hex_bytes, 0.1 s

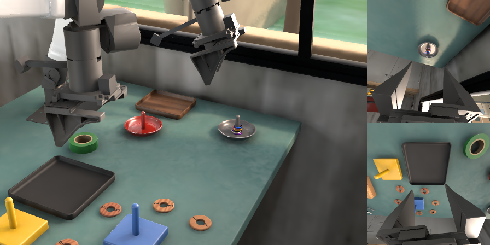R -200 435 766, 2 100 -6, 26 5 97, 75. L 70 420 1010, 38 92 -11, 29 0 96, 75. Camera 563, 1 48 88, 100 -2 0

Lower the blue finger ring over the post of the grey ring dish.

done
